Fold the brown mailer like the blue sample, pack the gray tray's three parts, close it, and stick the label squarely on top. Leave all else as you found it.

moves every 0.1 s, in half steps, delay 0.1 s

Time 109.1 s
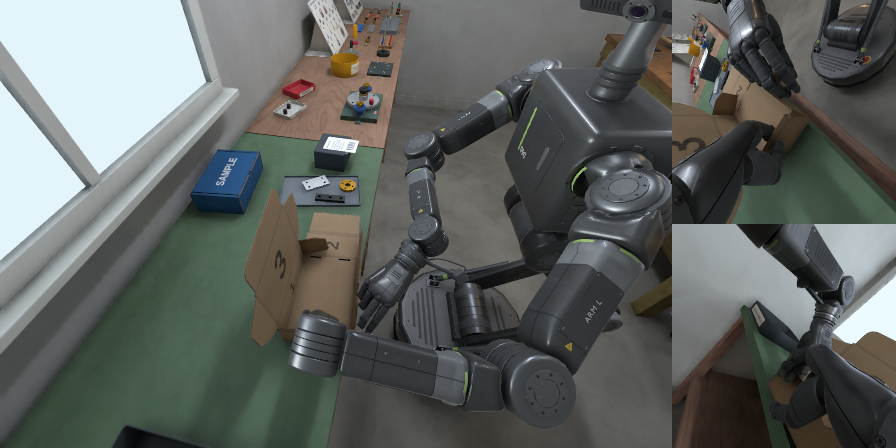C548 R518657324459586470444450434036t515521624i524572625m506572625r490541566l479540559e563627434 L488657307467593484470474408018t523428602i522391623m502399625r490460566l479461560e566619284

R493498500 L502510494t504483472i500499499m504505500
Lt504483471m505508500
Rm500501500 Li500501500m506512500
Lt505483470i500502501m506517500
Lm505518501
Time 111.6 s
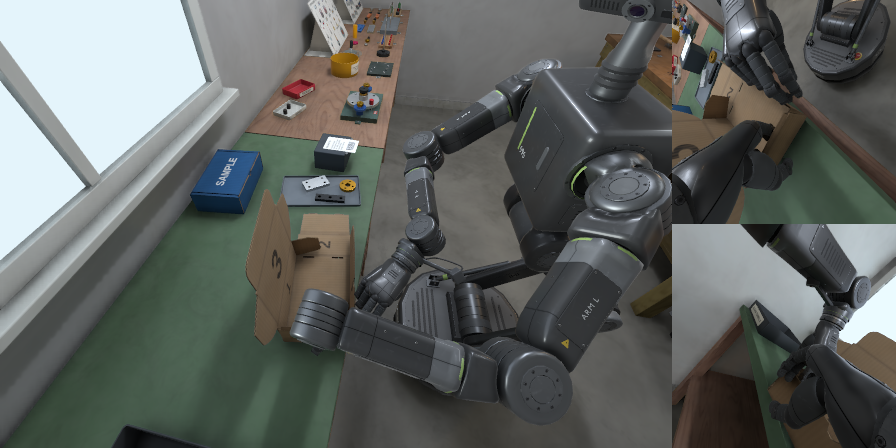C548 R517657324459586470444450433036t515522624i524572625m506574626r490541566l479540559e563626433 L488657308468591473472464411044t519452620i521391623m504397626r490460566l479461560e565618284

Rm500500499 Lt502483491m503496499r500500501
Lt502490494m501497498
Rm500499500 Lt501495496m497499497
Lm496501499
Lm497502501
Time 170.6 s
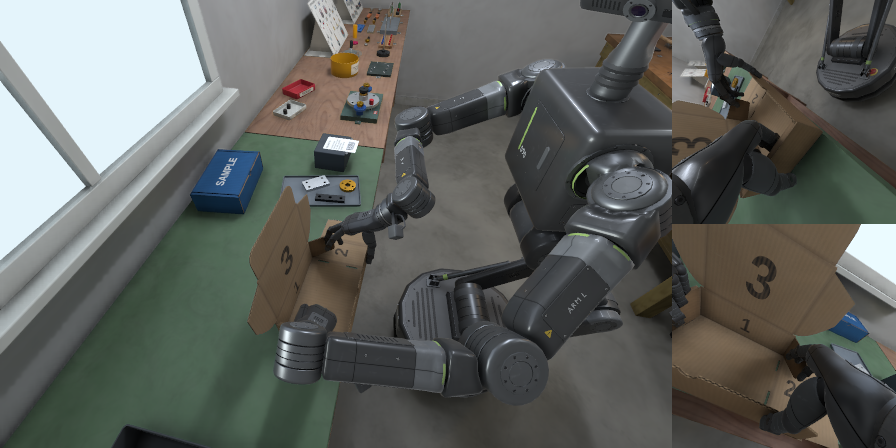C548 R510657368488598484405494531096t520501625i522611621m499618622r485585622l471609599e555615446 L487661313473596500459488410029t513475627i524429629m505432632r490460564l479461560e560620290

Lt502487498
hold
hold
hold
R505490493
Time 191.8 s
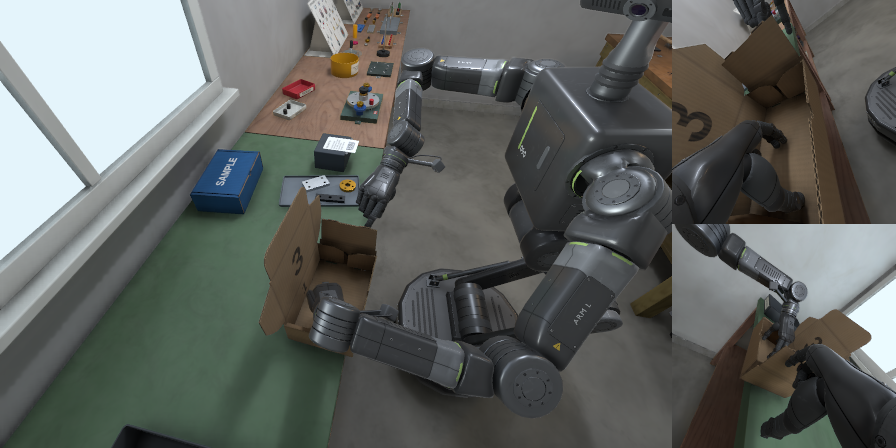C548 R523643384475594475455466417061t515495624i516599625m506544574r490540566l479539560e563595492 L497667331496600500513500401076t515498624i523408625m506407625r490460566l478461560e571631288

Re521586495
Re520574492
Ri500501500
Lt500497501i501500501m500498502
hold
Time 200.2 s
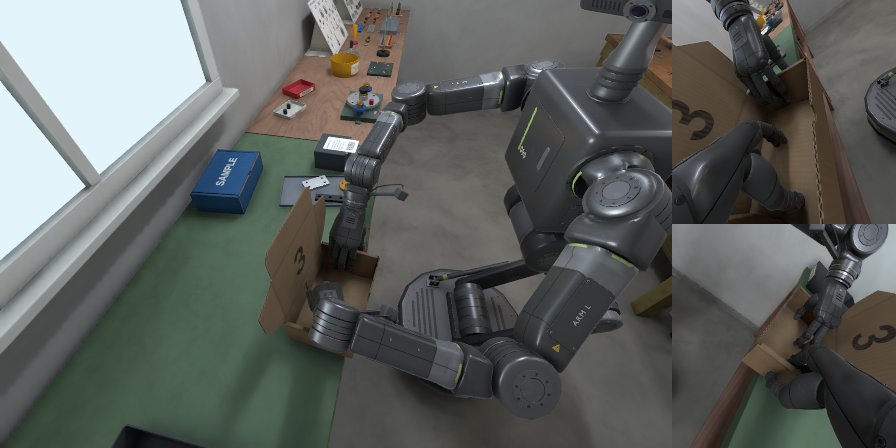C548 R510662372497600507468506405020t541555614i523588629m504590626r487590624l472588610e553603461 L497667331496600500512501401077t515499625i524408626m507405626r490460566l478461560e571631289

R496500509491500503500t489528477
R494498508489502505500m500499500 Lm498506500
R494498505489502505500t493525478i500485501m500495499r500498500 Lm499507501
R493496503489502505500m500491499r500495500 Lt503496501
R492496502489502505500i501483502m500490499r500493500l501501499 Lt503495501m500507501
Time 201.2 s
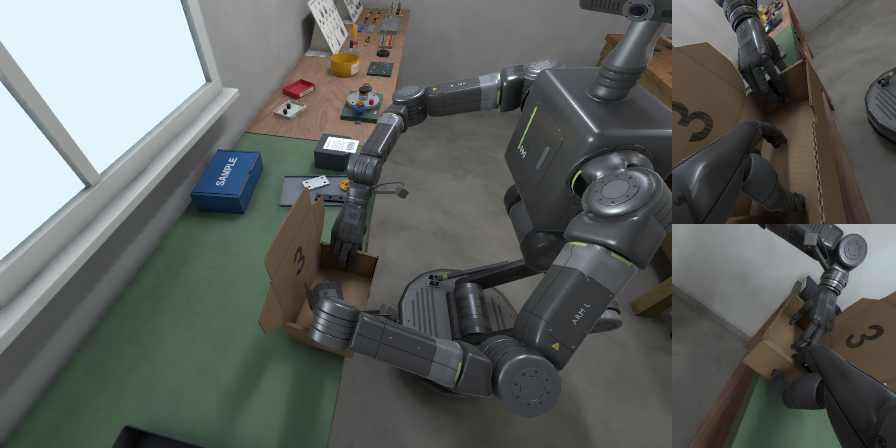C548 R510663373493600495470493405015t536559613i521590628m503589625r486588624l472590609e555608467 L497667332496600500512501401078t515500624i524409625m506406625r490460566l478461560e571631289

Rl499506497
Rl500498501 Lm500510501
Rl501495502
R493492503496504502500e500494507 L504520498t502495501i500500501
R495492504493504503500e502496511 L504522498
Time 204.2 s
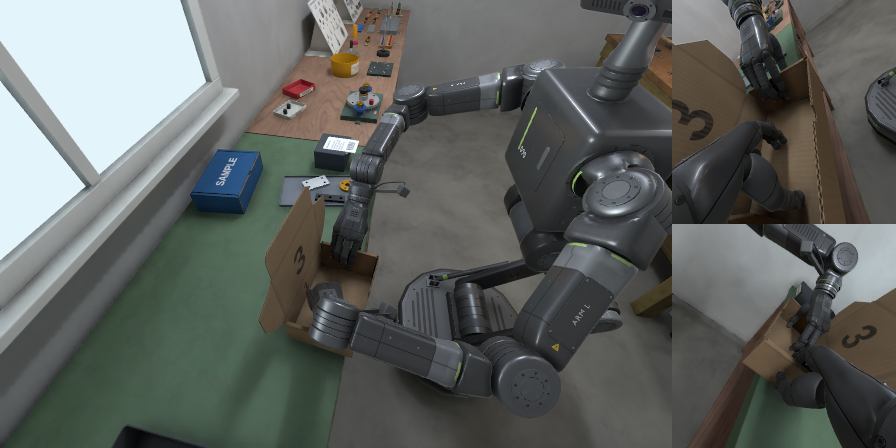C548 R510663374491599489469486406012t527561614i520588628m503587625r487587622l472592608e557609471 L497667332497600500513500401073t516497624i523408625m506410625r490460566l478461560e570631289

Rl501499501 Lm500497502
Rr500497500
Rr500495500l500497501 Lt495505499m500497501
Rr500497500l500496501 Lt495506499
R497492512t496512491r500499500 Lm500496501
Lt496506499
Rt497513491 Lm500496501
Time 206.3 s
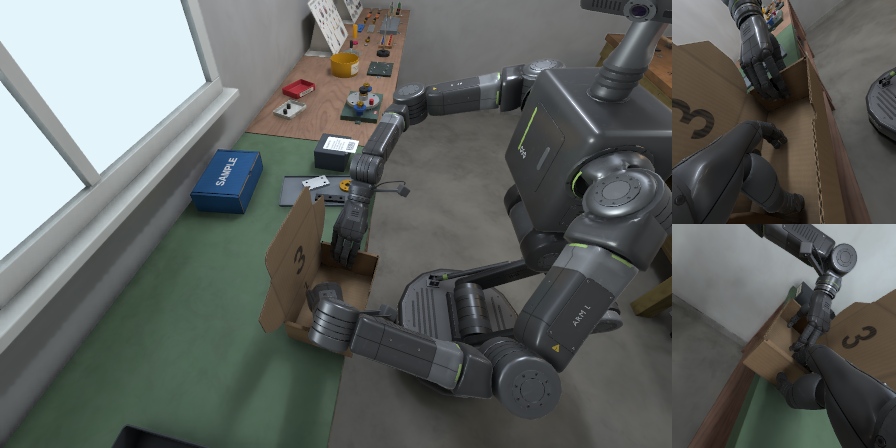C548 R511662374491599489470487406012t525560614i520587628m503587626r487587622l472591609e557609471 L496667331496600501512501401077t514500624i524408625m507408625r490460566l478461560e571631289

R498484511
R499484512
Lt503497501
Lt503497501
hold
Lt503496501m498497502
hold
Li499500501
hold
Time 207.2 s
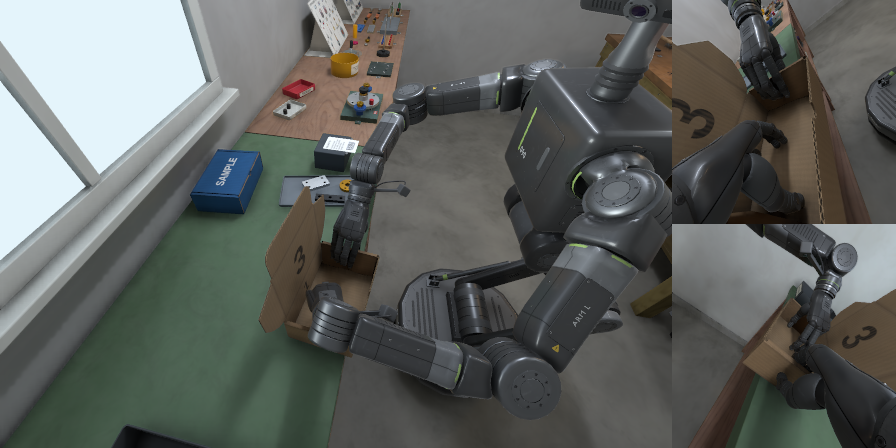C548 R511662374491599489469487406011t525560614i519587628m503587626r487587622l472591609e557609471 L496667331496600500512501401076t514499624i524409625m507408625r490460566l478461560e571631289

R498486511
R498492506 L506526502t504496500m498497501
R499498504 L506524502t504496501
R501498503 Li500499500
R499498504 Lt504496501m498498501
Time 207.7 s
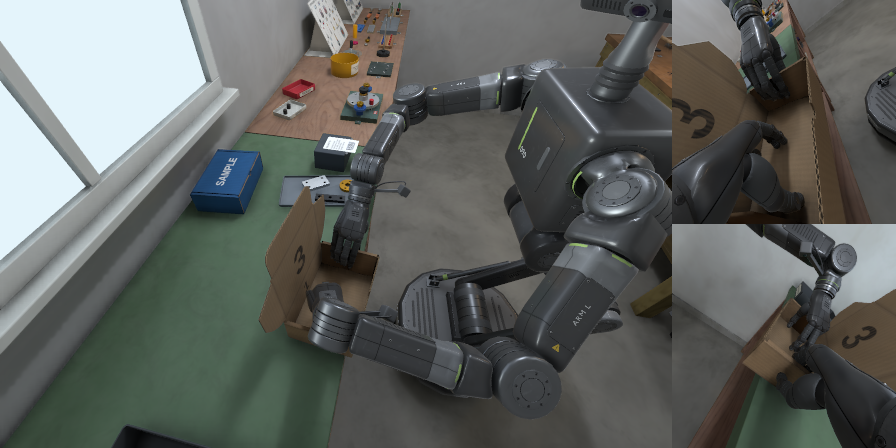C548 R511662374491599488469486406011t525560614i519587628m503586625r487587622l472591609e557609471 L497667331496600501512501401075t514498624i523409626m506408626r490460566l478461560e570631289

Rt496513491 L504524501
Rm501488498
Li501498499
Rt500499500i500503500m500514500r500513500l500509496
Rt500500499i499502500m500519499r500518498l501511495 Li501498499
Rt500501500m500519499r500515498l501511494 Lt502497500m499498501
Rt500501500i500496501m500507499r500503500l500504498 Li500501500
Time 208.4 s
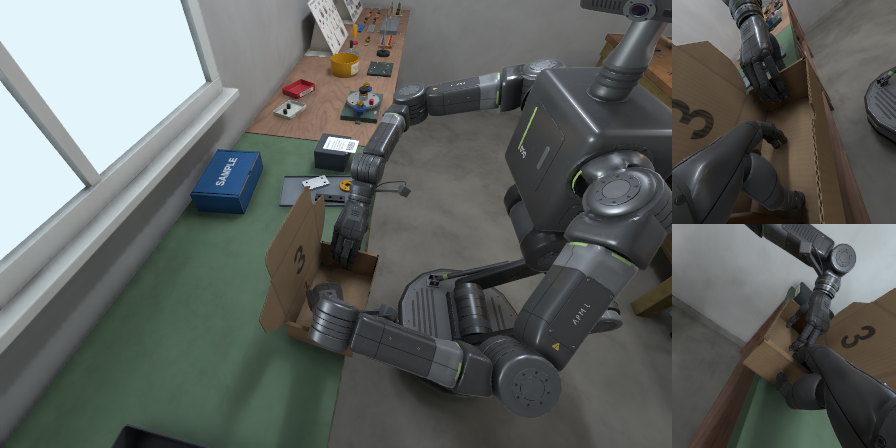C548 R511662374491599488469485406020t525559614i519591628m503597626r487598622l472598606e557610471 L497667331496600500512500401075t516498625i524408625m506408625r490460566l478461560e570631289

Ri500492501m500496500r500496501l499498501
Rm500493501l499497502
Lt502497500
hold
hold
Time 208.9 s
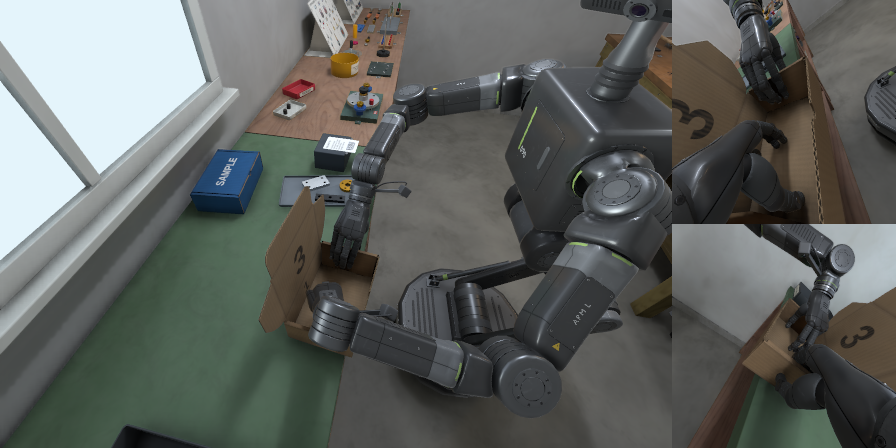C548 R511662374490599487468485406021t526558615i519590628m503599626r487599622l472598606e557610471 L497667331496600500512500401075t515498624i524408625m506407625r490460566l478461560e570631289

Li499500501
Lm500499502
hold
Lt502498501
R498498503500500500500
R498498503507500497500
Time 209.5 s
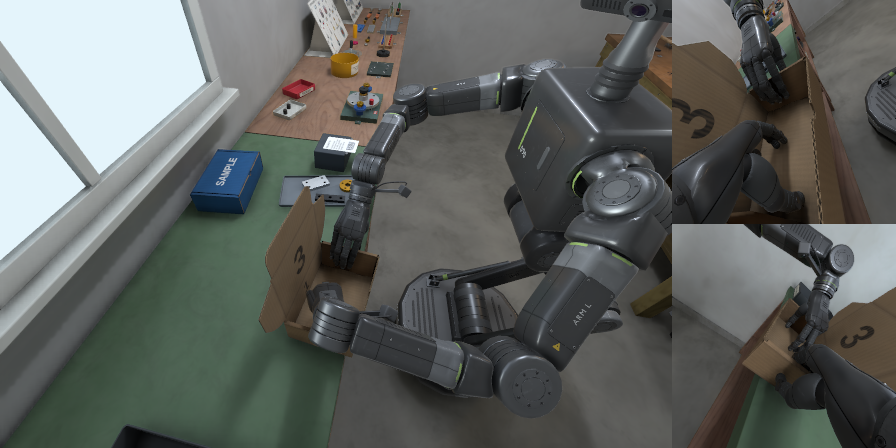C548 R511662374490599488468485406020t526559615i519590628m503598626r487599622l472597606e557610471 L497667331496600500512501401075t515498624i524408626m506408626r490460566l478461560e571631289

R499500502515500493500 Lm500499501
R497500501521500490500
R497502501527500489500i500503500 Lt501498500i500500499
R499502502530500489500i501502500
R498504499530500489500i501501500 Lm500499501
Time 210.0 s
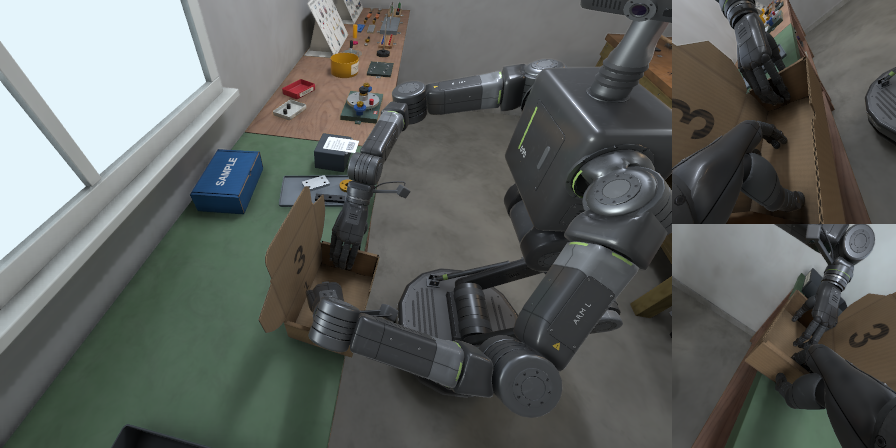C548 R511662374497600504468502405021t526559615i519593628m503598626r487599622l472597606e554605465 L497667331496600500512501401075t515498624i524408625m506408625r490460566l478461560e571631289

R498502499526500491500
R500504500520500492500i501497501
R499502502513500495500i500495501 Lm500500501
Ri500492502 Lm500500501
hold
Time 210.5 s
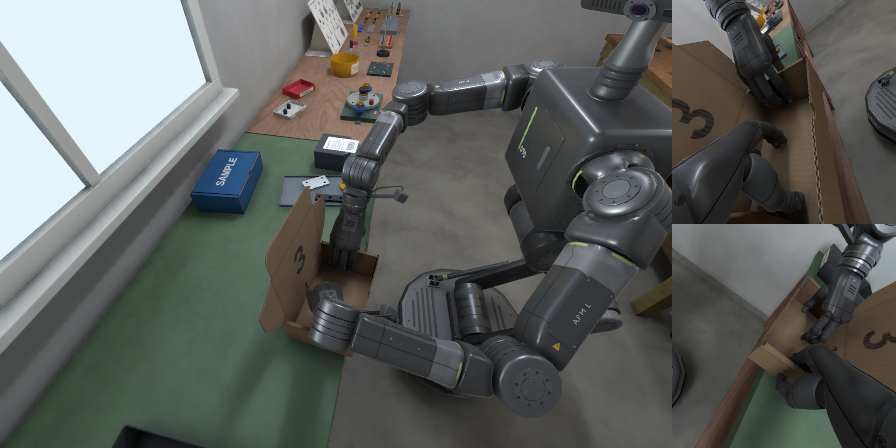C548 R511662374503598520468520407023t525559615i519596627m503598626r487599622l472597606e552601455 L497667331496600500512500401075t515498624i524409625m506408625r490460566l478461560e571631289

Ri500492502
Ri499491502 Li500500501
Rt490475510i502508498m501496500r500495500l501495502 Lt500498501
R499502504t490475509 L504526501
R501500503t492480506m501496499r500495500l500495502
R499496502t498508497i500494502m500496500r500498500l499504498
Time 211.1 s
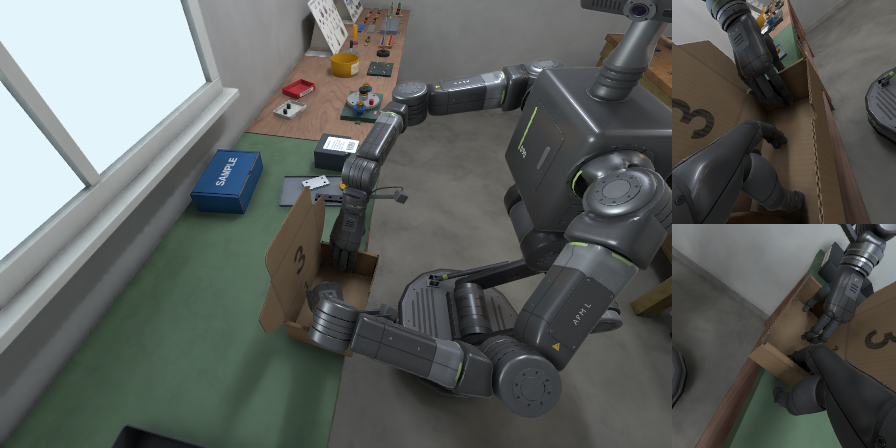C548 R511662374503598520469521407047t517538624i521602625m504597626r487595622l473592608e552600455 L497667331496600500512501401075t515498625i524409626m506408625r490460566l478461560e570631289

R499496502t502529487i499483504m500491500r501496500 Lm500500501
Rt505538478i499476503m500487500r501495500l500505498 Li500499500
Rt504525484i499480502r500498500
Rt502512492i500481501m500488499r500501500l500502499 Lt500499500
R501496503i500481501r500501500
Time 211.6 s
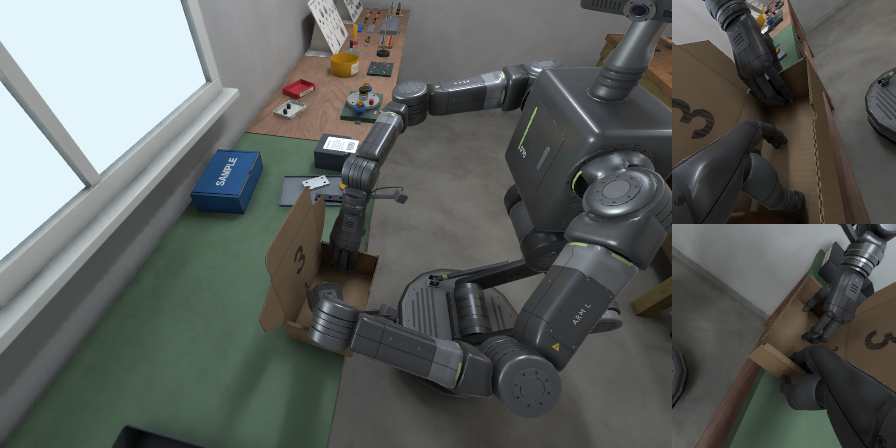C548 R511662374504598521469521407017t518561614i521593628m504593626r488593622l472595607e552600455 L497667332496600500512501401075t516498625i524409626m506408625r490460566l478461560e570631289

R501496503497502501500t502512493m500489499r500496500l500499500
R501496503494500501500t502512492r500493500 Li500498500
R499496504492500504500i499483500e500498517 Lt499498499i500498499
R501496503489500505500t502511493i499486499m501493499r500502500l499502500
R501496503488500504500i499488499
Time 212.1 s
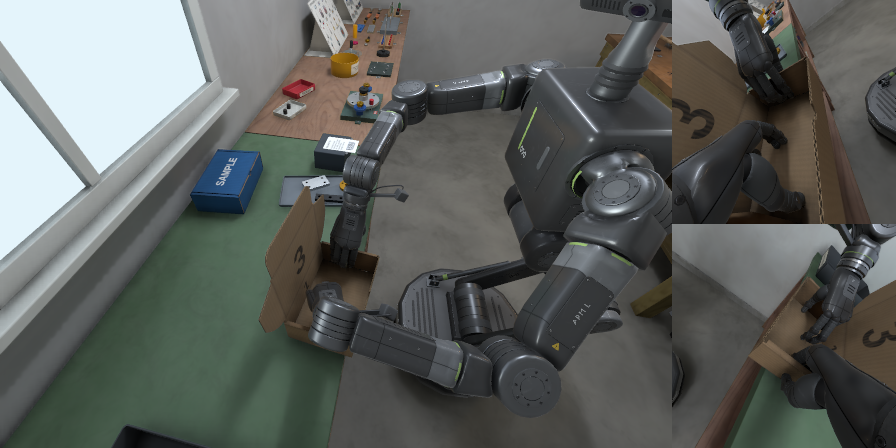C548 R511662375502599517468517407007t518563613i521586628m504586625r488587622l473591608e552601457 L497667332496600500512501401075t515499624i524409625m506408625r490460566l478461560e570631289

R499494502488500504500m500494499r500503500l500499500 L506526499i500497500
R499494502488500504500t502511493i500487499m500493499r500494500l500499500 Li500499500
R499494502488500504500m500492499 Lt499498501i500501501
R501494503488500504500
R501494503489500505500t501511493i499487499r500503500l500499501
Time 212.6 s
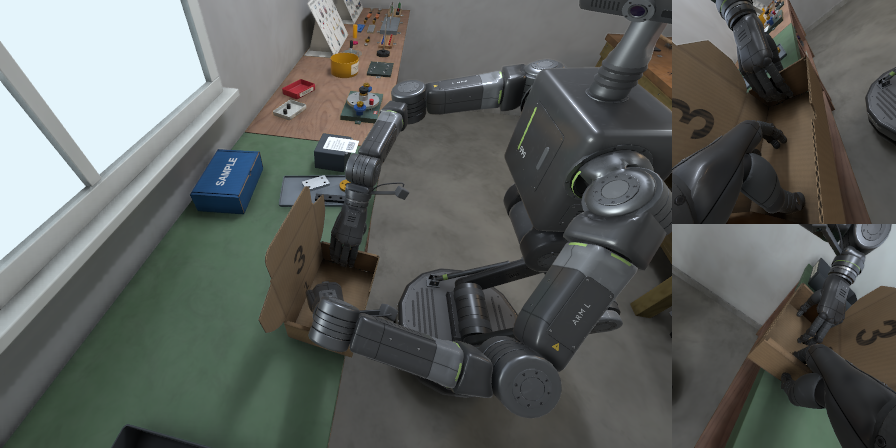C548 R511663375499600508468507406005t518564614i521585628m504585625r488586622l473591608e553603462 L497667332496600500512501401076t515499624i524407625m506408625r490460566l478461560e571631289

R501494503489500505500t501512492i499486498m500491498r500501500l500497501 Li500501500
R501494503491502503500t501513492r500497500l500494502 Lt499497500
Rt502514491r500494500l501494502
Rt502516491i500486498m500491498r500494500 Li500502500
Rt502517489i500487498r500498500l501496501 Lt498497501
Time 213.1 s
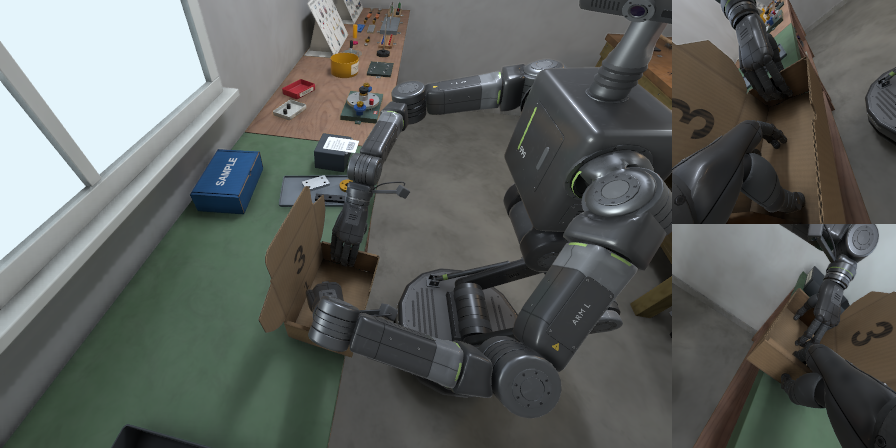C548 R511663374497600502468501405004t517564615i520583627m504583625r487584622l472592608e554605465 L497667332496600500512501401076t515499624i524407625m506408625r490460566l478461560e571631289

Rt502519488r500500499l501496501
R499496504497502501500i500487498r500499500
Rt502519488i500485498m501491498r500494500l501496501 Li500502500
Rm501490498
Rt502519487i500484498m500489498 Li500502500
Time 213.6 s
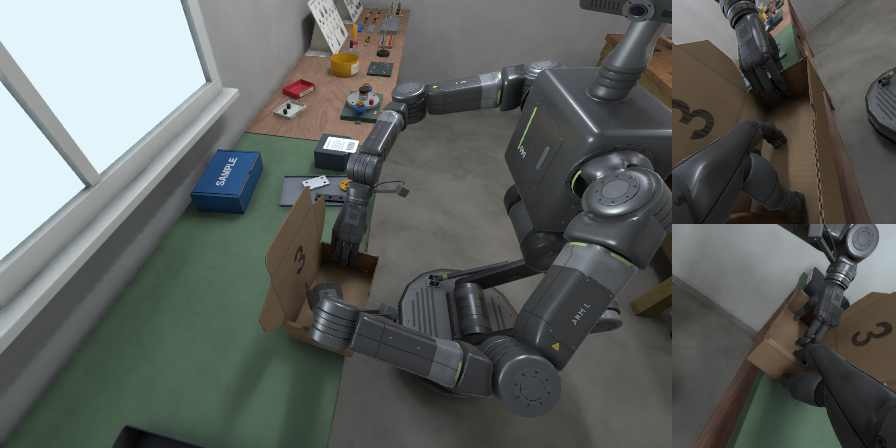C548 R511662375497600502469501405003t517565617i521584626m504584625r487584622l473590609e554605465 L497667332496600500513500401076t515499625i524408625m506409625r490460566l478461560e571631289

Rt503521485i500482497m500487497 Lt498496500m499499502
R499498502500504500500
R499502502503504499500 L504522498
R499504502507502500500 L504520498t498496500
R499508502510502500500 L504516498
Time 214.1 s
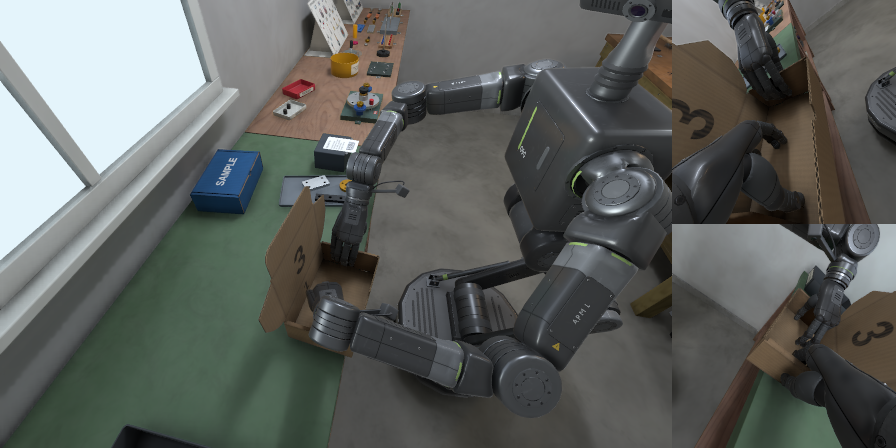C548 R511662375498600503468503405003t517565617i521583626m504584625r487584622l473589609e554605465 L497667332496600500512501401075t515498625i524409625m506408625r490460566l478461560e571631289

R497510501511502498500 L504514498i500499500
R499514502511502495500 L503512499
R499518502511502495500t503523484r501494499l500499500 Lt500498499m501500501
R499520502511502495500
R499522502511502495500i500480497l499498500 Lt501499500
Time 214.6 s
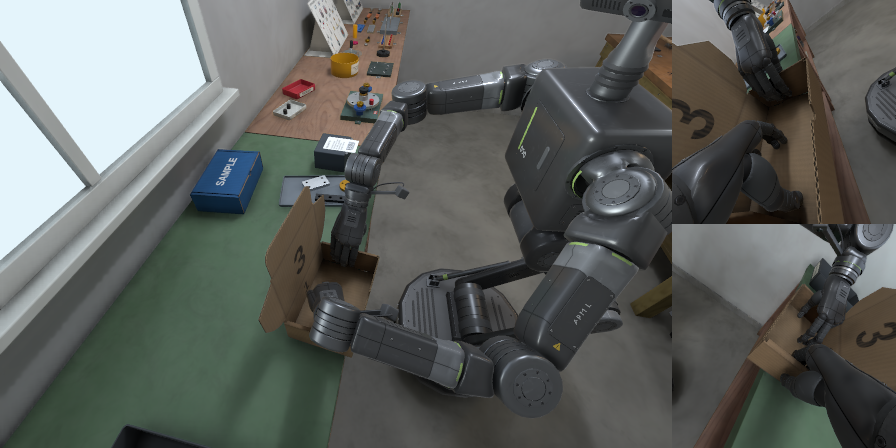C548 R511662374500599510469509405004t517565618i521583626m504583625r488583622l473587609e553603461 L497667331496600500512501401072t514496624i524409625m505408626r490460566l478461560e571631288

Lt501502500
Lt501503501m502499501
Rt503524482r500494500l500498500
Lt501503500
L503512499t501503500
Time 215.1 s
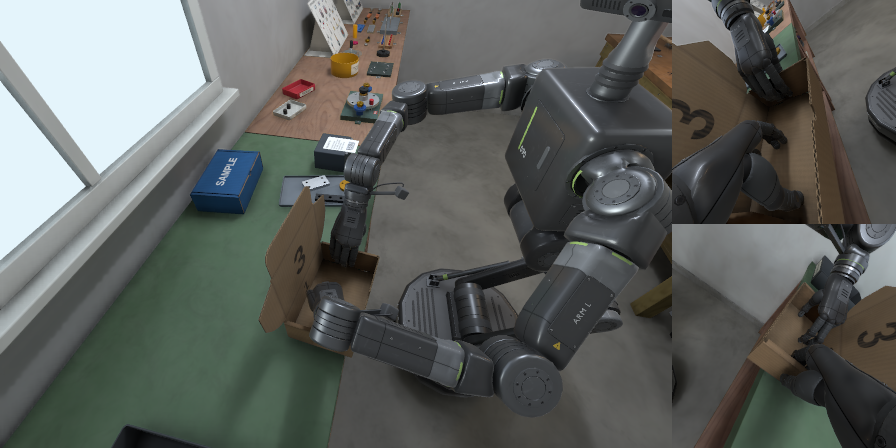C548 R511662374500599511469511406004t518564618i521583626m504583625r488583622l472584610e553603460 L497667332496600500513501401073t514497625i524409625m506408626r490460566l478461560e571631289

R501524503
Rl500499500 Lt501500500m502499500
R499516502 L503508499t500499500
R496506502507500497500 L502504501
R490504508507498497500 L497504508497500498500
R483506515506498499500 L490504515
R467506531504496501500 L479502527498496499500
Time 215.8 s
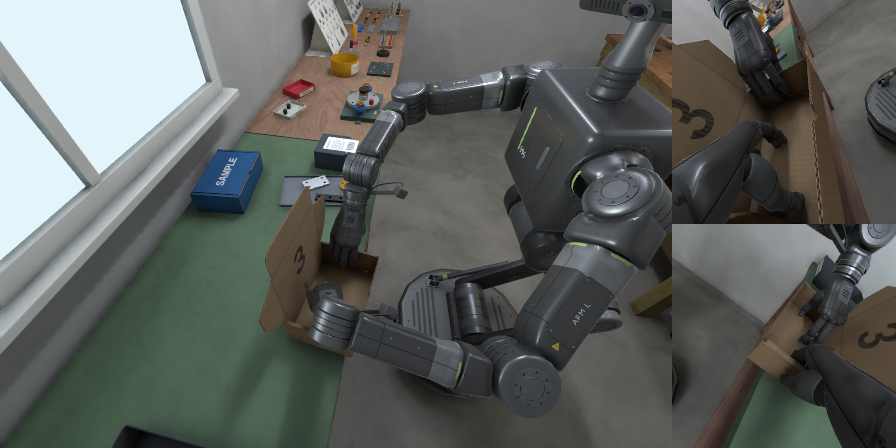C548 R511662374501599513470512405004t518564618i521583626m504583625r488583622l473582609e552602459 L497667332497600500513500401075t515499624i524408625m508408625r490460566l478461560e570631289

R447506549503494499500e501498503 L467502541498492499500m499498501
R435506562503492499500e498498499 L458504551498490499500m499497501
R431506569503492499500 L454504556497488501500
R434506568503494499500t503523483m500486498r500493499l500497500 L457504555497488501500m498496501
R439506565503494499500 L459504552497490501500
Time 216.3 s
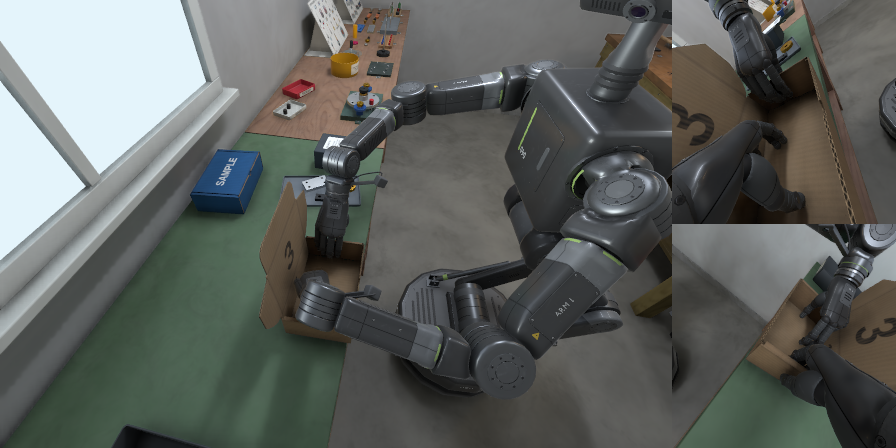C548 R499662384500599513479513403004t518564618i522583626m504584625r488585622l473584609e552603459 L489667341497600500520501402075t515499624i524408625m508410625r490460566l478461560e564631296

R449506553 L467504541497492498500m498496501
R464506538504500501500 L476504527m499496501
R479506524 L488504514497496501500m499496501
R488506518
hold
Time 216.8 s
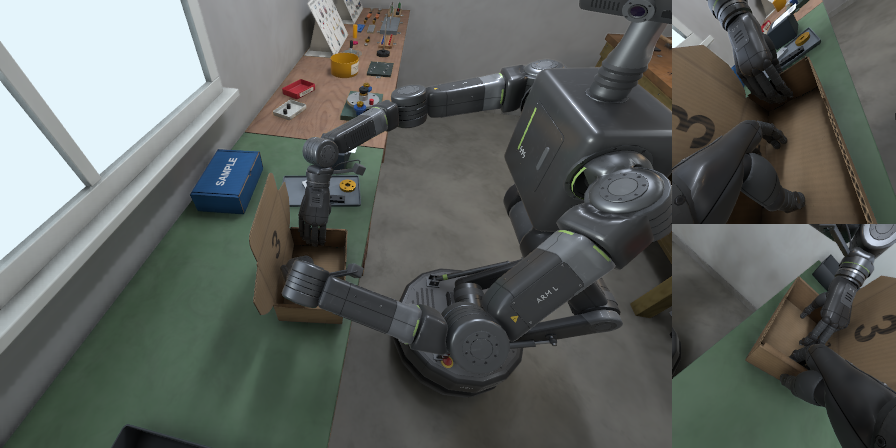C548 R490662392499599513485513402005t518564618i522583626m505585625r488586621l473585609e552603456 L481667350497600500526500403075t515499625i524408625m506408626r490460566l478461560e558630304

R494506513502506501500
Lm499497500
hold
R495506511 L502502501
R497502508 L502494501
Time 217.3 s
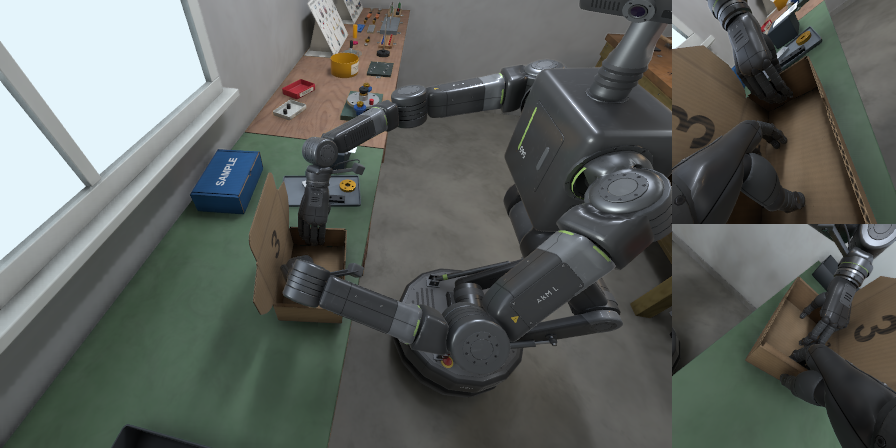C548 R489662393499599513485513402005t518564618i522583626m505585625r488586621l473585609e552603456 L481667350497600500526500403076t515499625i524408625m506408625r490460566l478461560e558630304

R498500503 L502490501
R501500503503508499500 L502488501m500499500
R503500502503508499500 Lm501502500
R505500503502512501500 Lm501503500
R505500503500514500500 L502496501
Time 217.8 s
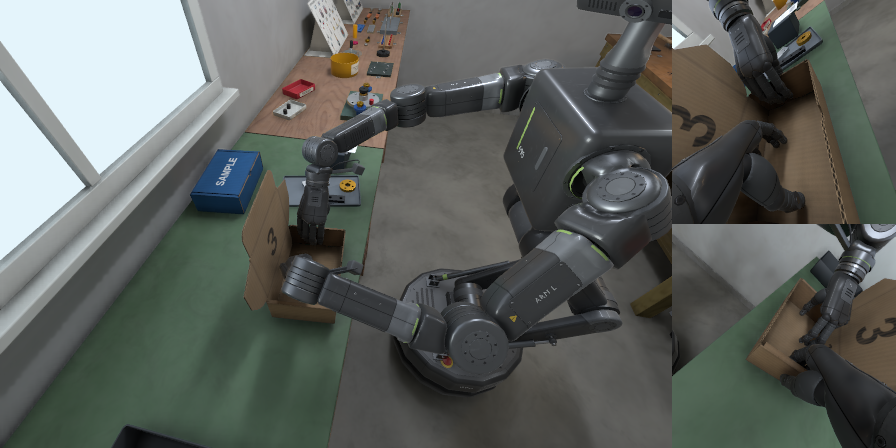C548 R489661393500599514482514403005t517564618i522583626m504584625r488585621l472584609e552603456 L481665350497600499526499403076t515498625i524408625m506406626r490460566l478461560e558630304

R505500503500514500500t504525482i499482498m500486497l501498501
R504500505500512500500
R504500505502508501500l501496501 L502502501
R502500504502506501500 L502506501
Rt504525481l501498500 L503510502
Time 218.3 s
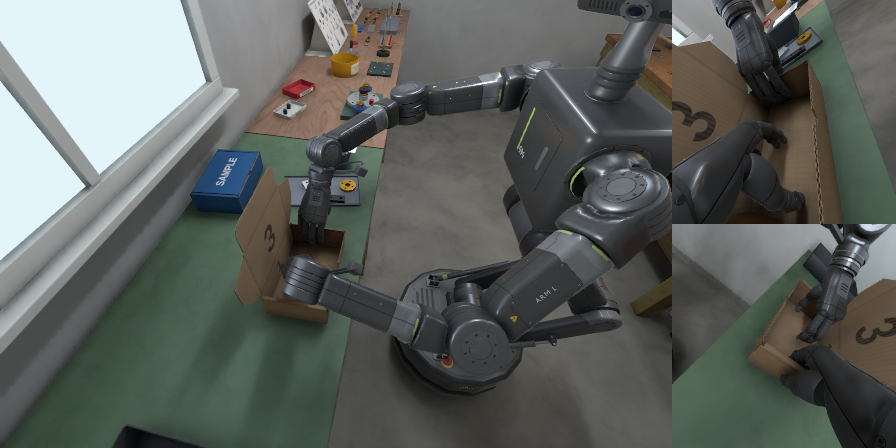C548 R490661393500599514474514404005t517564618i521583626m504584625r488585621l473583610e553603459 L481666350497600499526499403075t515498625i524408625m506408626r490460566l478461560e558630304

L503510502
hold
hold
R501504503t504521485i499484498m500488498r500494500 L503506499
R501506503t502509494i500493499m500495499r500498500l500499500
R501508503t500499500i500501500m500501500r500501500l500501500
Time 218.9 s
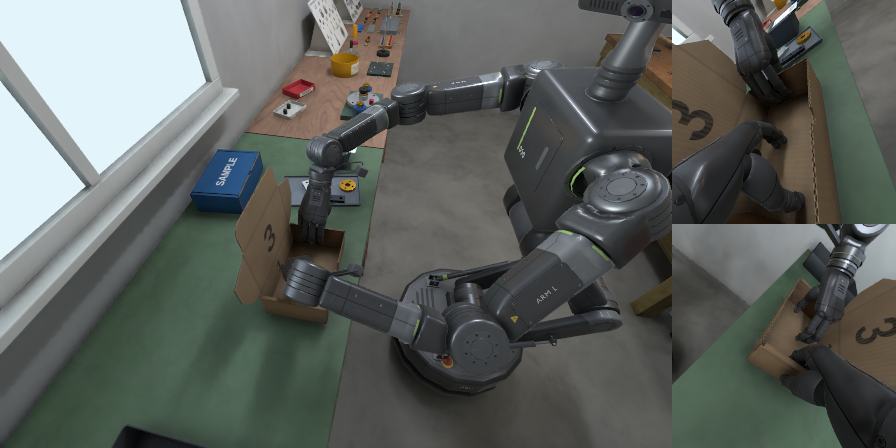C548 R490662393500599514474513404005t517564618i521583626m504584625r488585622l473584609e553603459 L481667350497600499526500403075t515498625i524408625m506408625r490460566l478461560e558630304

R501512503i500501500m500501500r500501500
Rt500499500i500502500m500502500r500502500
R501508503t500498499i500502500m500502500r500502500l500502500
Rt500494500i500504500m500504500r500504500l500505500 Lm500499500
Rt499475503i500510500m500510500r500509500l500507499
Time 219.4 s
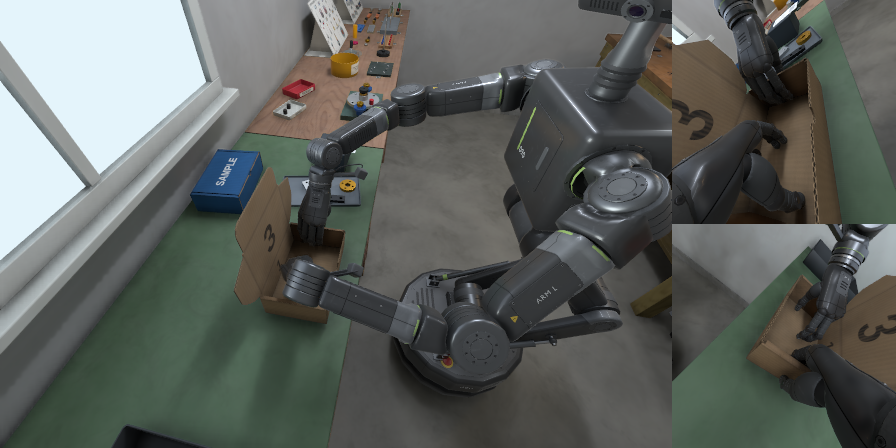C548 R489663394500599514473514405013t517560618i521587626m504588625r488589622l473589609e553604459 L481667350497600499526500403075t515499625i524408625m507408625r490460566l478461560e558631304

Rt498465505i500515499m500514500r500512500l500510496
R503500502t498459505i499511500m500512500r500510500l501510495
Rt499469503i500506500m500505500r500506500l501508496
R503496502i500501500m500499500r500501500l500508496 Lt499499500
R502470501i500498500m500497500r500498500l498506496e496478502 Lm499500501
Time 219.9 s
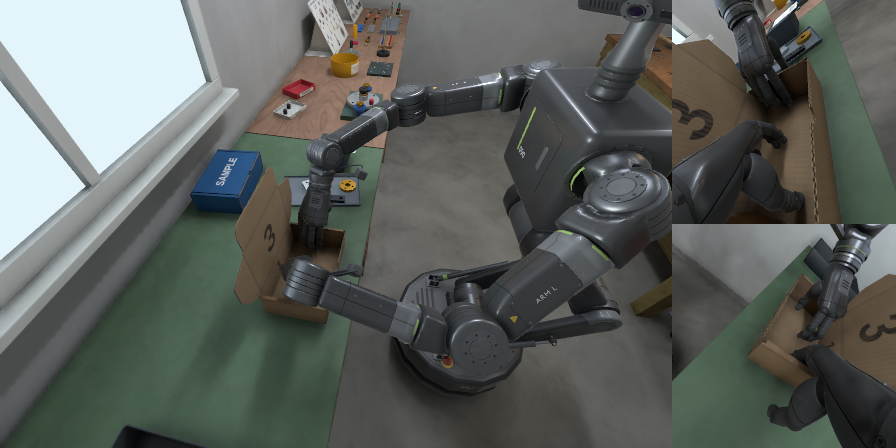C548 R489664394500599515473514405074t515513625i521603625m504602625r488602622l474601604e553604459 L481667350497600499526500403075t515498625i524408625m507408625r490460566l478461560e558630304

R503434499t500497500m500496500r500497500l499500500
R503412499i500498499m500496500r500496500l499496502
R502412501i500502499m500496500r500496500l499496502
R502434504i500499498m500496500r500496500l499498501 Lm500500501
R505460506499498497500i500502498m500495500r500496500l500499500
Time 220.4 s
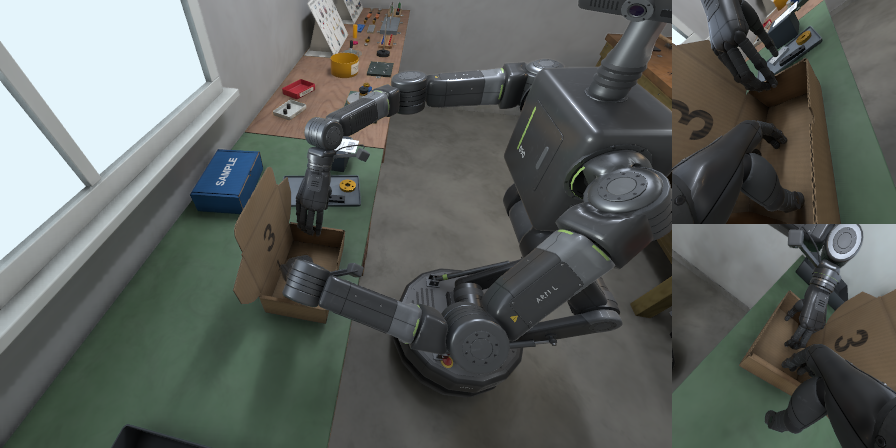C548 R489647394500599514473514405072t515508625i521595627m504596625r488596622l473596606e552595461 L481667350497600499526500403075t514498624i524408625m506408625r490460566l478461560e558630304

R509484511496496495500i500497498m500495500r500496500l500499500 Lt501500500
R511494515495496494500i500496499m500495500r500496500l500499500
R511498512i500495500m500496500r500495500l499500500
R505498506498498499500i500496500m500496500r500495500l499500500
R503498502i500496500m500496500r500496500l499500500 Lm501500501
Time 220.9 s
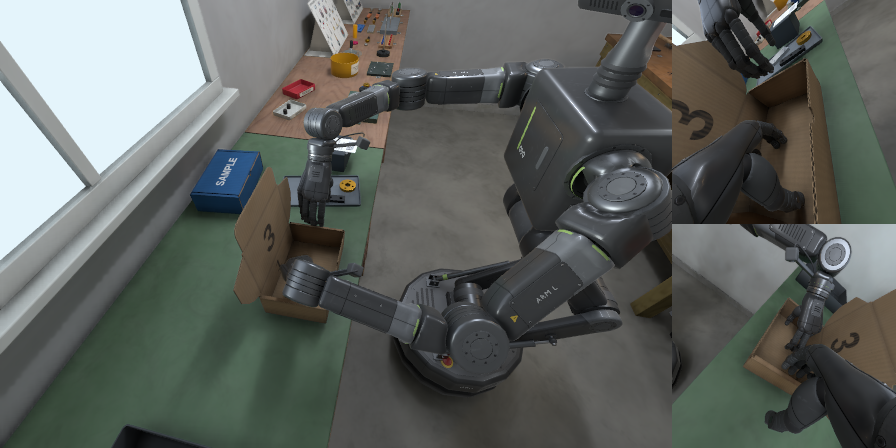C548 R491644396503599512475512404066t515508625i521590625m504589625r488589622l473591609e552594464 L481667350497600500526500403075t515498624i524408625m506408625r490460566l478461560e558630304

Ri500496500l499500500
Rl500499500
L504506501m500501500
hold
R503498502l500501500
Rl499501500
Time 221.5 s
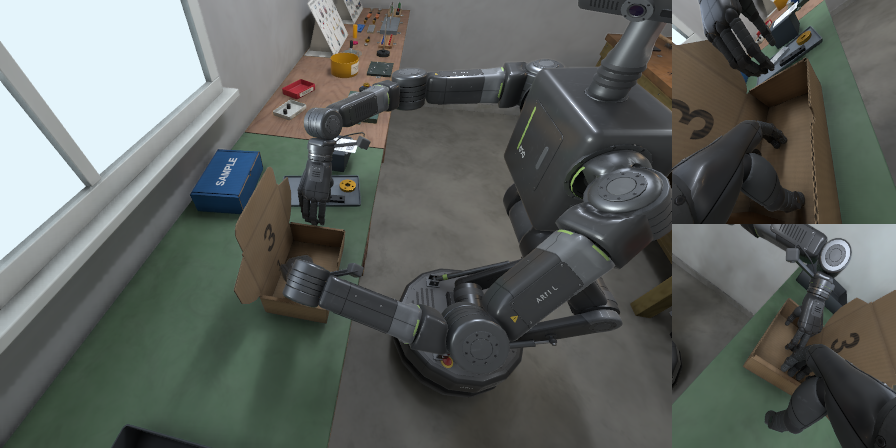C548 R492644396503599512476512404062t515508625i521586625m504585625r488586622l474585610e552594464 L481667350497600500526500403075t515498624i524408625m507408625r490460566l478461560e558630304

R503498502
Rl499502499
hold
Lt499500500m499501501
R502502501l500501499
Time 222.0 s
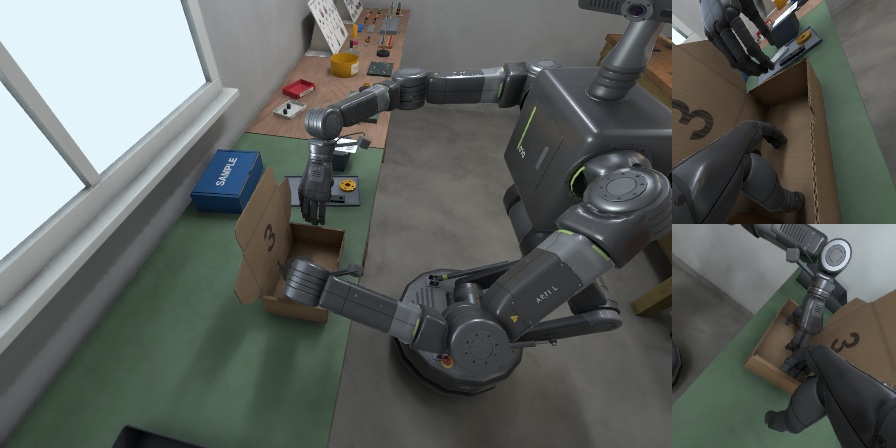C548 R492644396503599512476512404062t515508625i521586625m504585625r488586622l473585610e552594464 L481667350497600499526500403075t515498624i524408625m507408625r490460566l478461560e558630304

R502514501l500501500
R502522501l500501500
R502524501 Lm500500501
R502520501l500502499 Lt501500500
R502522504l500502499
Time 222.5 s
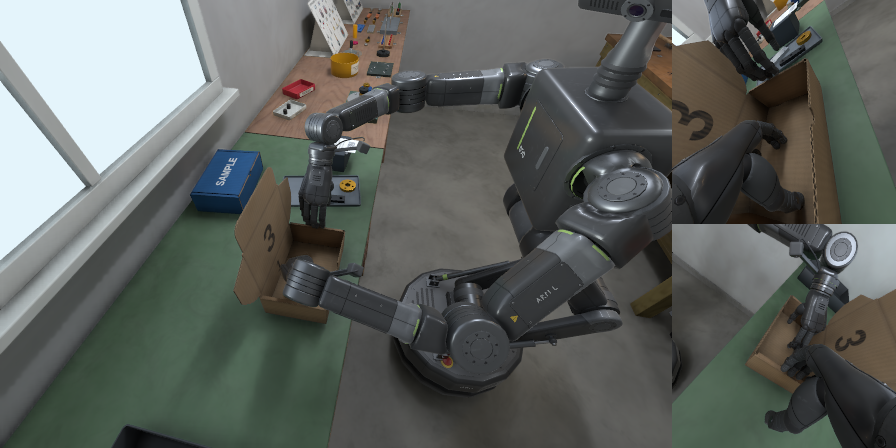C548 R492648396503599511476512404062t515508625i521585625m504585625r488586622l473584611e552596464 L481667350496600500526501403075t514498624i524408625m506409625r490460566l478461560e558630304

R502526504i500502500
Rm500501500l500501500 Lm501500500
R503526507l499506498
Ri500504501
Rm499503501
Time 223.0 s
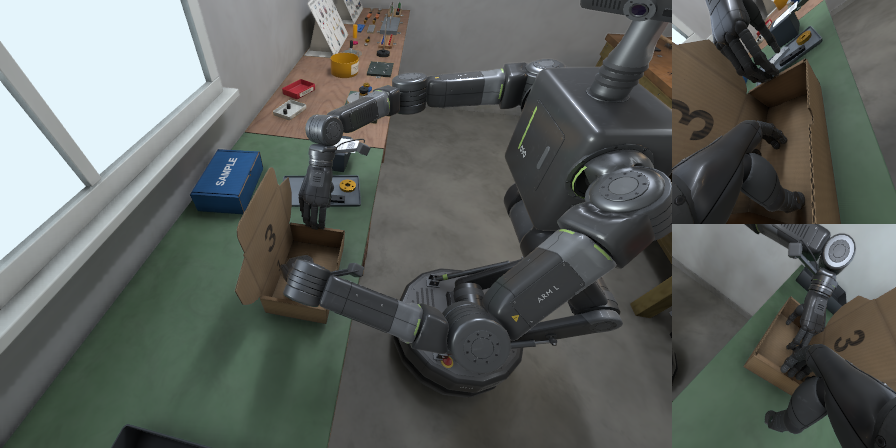C548 R492648395502600509476509403060t515508625i521583625m504584625r488586622l474584611e552598464 L481667350496600499526500404075t515498624i524408625m506408625r490460566l478461560e558630304

Ri500505501l499501500
hold
Ri501505501m499503501 Lm502499500
Ri501506501l500502499
R502514504m500503501l500502499e497492493
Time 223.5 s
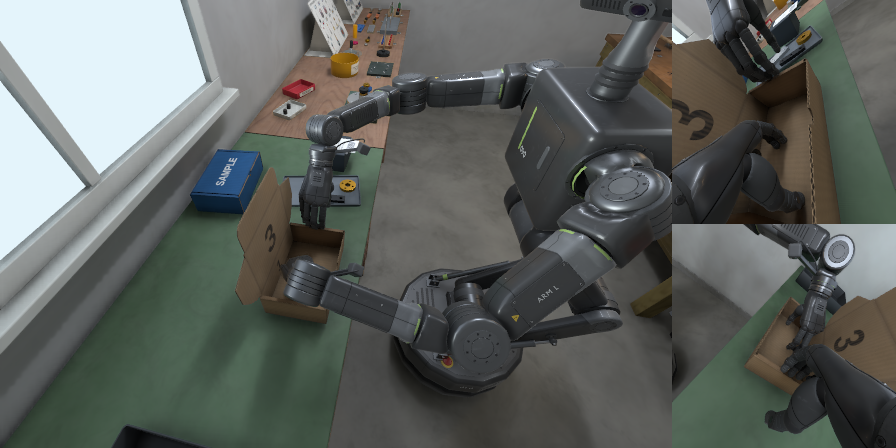C548 R492648395502600508476509403061t515508625i521584626m504585625r488586622l473586610e553598464 L481667350496600499526500404075t515498624i524408625m506408625r490460566l478461560e558630304

R502502504 Lm501500501
R502488501l500501500
R501474498l500501500 L503502499t499500500
R501470498502502501500i500498499 L506472499m500499501
R506480499499506502500i499497499m500499500l499502499 L508430498m499499501
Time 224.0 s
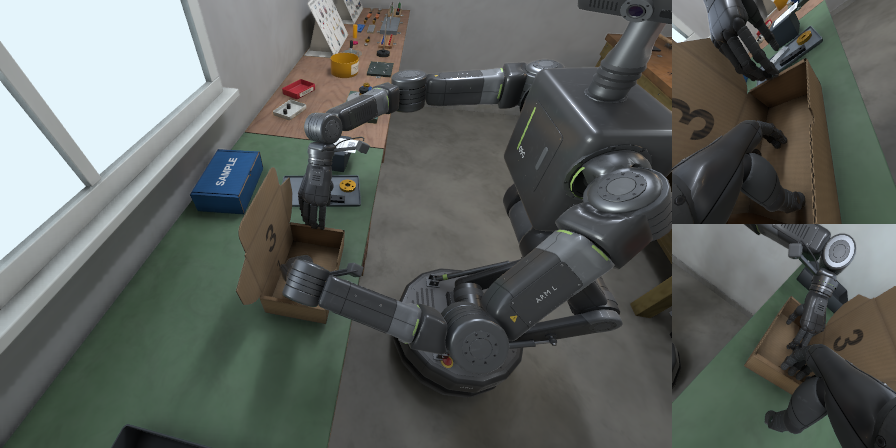C548 R491646395503599511476511404065t515508625i522589626m504587626r488586622l473584611e552595464 L481667350497600500526500403075t515499624i524408625m508408625r490460566l478461560e558630304

R507488500497506501500m500498500 L509396501m499500500
R507490500497506501500i500499500 L510390500
R506492499496506502500l500501500 L510406482503492502500
R507494497496508502500l500501500 L509430465510484507500
R507494497496508502500 L511458449515476510500
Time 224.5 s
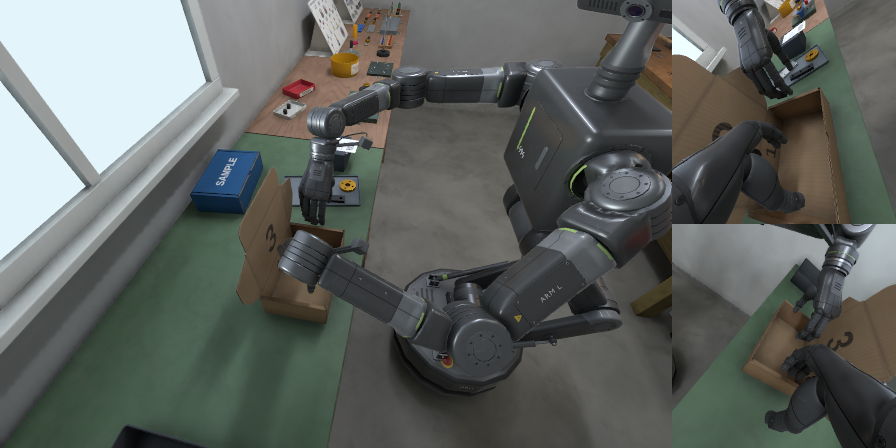C548 R492643395503600509471509405062t515508625i521586625m504586626r488586622l473583611e552594466 L482646349496600499528500404076t515499624i524408625m507408626r490460566l478461560e555624301

R505492496497506501500l500502499 L512476443518474512500
R504492498497506501500 L512486440520472514500
R506492499496506502500 L509488441520470514500
R506492499496506502500l500501500 L511490442520470514500
R506492499494506501500l498506498 L511490442520470514500
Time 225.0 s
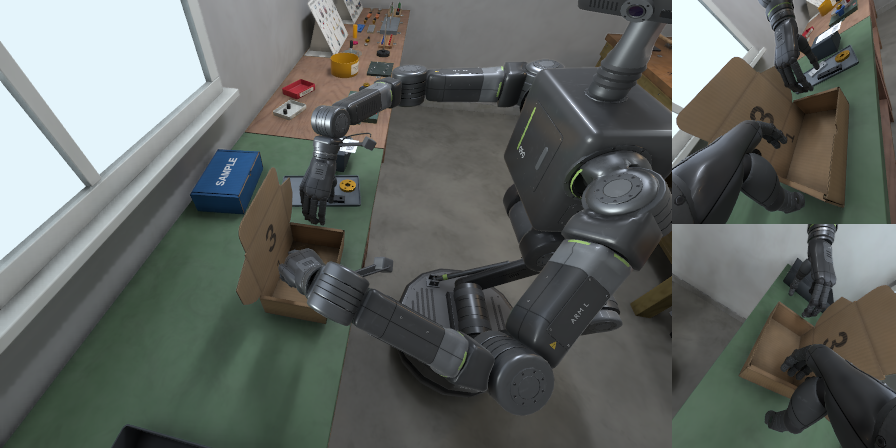C548 R493642393502600506465506406062t515508625i521586625m504586626r488586622l474582611e553594469 L484639335484598513548519414076t515499624i524408625m507408626r490460566l478461560e568628288

R504492498494506501500 L510490444517470514500e563514461
R507492497496506502500 L508490445517470514500
R507492497497508501500l500501500 L508490445517472514500
R504492498497508501500 L508490445520472514500
R504492498496506502500 L508490445520470514500
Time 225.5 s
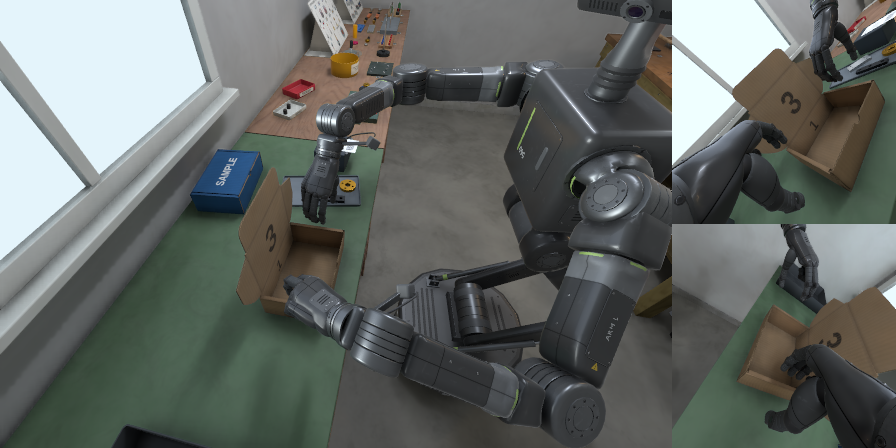C548 R494640392501600502460503408062t515508625i521586625m504586626r488586622l473584611e554594471 L485636320468592522564538434076t515499624i524408625m507408626r490460566l478461560e584632279

R504494498496506502500l500502499 L509490448520470514500
R504494501l500502499 L506490448517470514500
L505490450517472514500
Rl500501500 L505494465512480511500
Rl500501500
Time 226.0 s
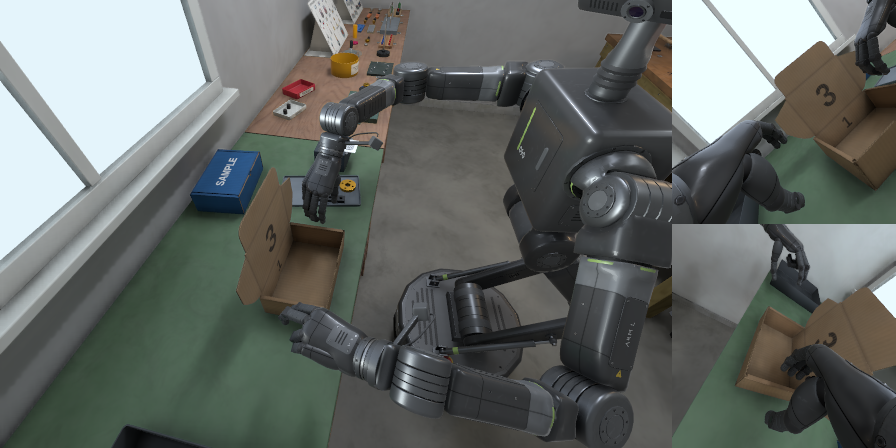C548 R494639392500600500456500410062t515508625i521586625m504586626r488586622l474584611e554594473 L486634307451583527573556460076t515499624i524408625m507408626r490460566l478461560e597638278

L503498499500498500500
Rl499502499
Rl499502499
Rl499504499
R503498499l500501500 Lt500502500i500497500m499499499r500500503
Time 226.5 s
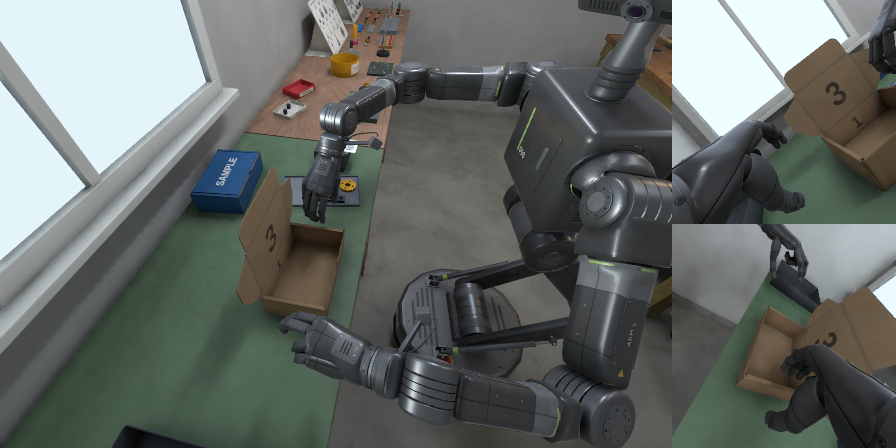C548 R494639392500600500456500410062t515508625i521586625m504586626r488586622l474583611e554594472 L486634304448581526573558464076t515499624i524408625m507408626r490460566l478461560e599639279

Rl500501499 Lt500507500i499492501m499494500r499500520l501502510
Rl500502499 Lt501511499i498491500m498489500r497480547l500495533
Rl500502499 Lt501511499i498491499m498488500r496444550l496466546
Rl500501500 Lr498440532l490438531
Li499496499r500456507l493448509
